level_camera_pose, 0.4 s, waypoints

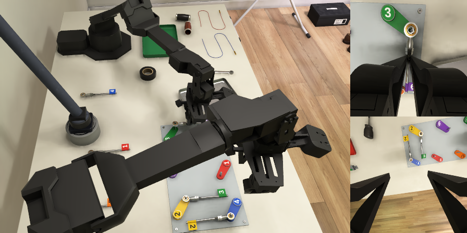R 150 546 323, -4 100 3, -3 -3 100, 66. L 58 762 641, -13 99 -2, -9 1 100, 5. Camera 801, 1 75 66, 100 -1 0
R538637331496600503497497600066 L515690410487599498491501600005

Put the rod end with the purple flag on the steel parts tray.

L517683415486599498489500599000
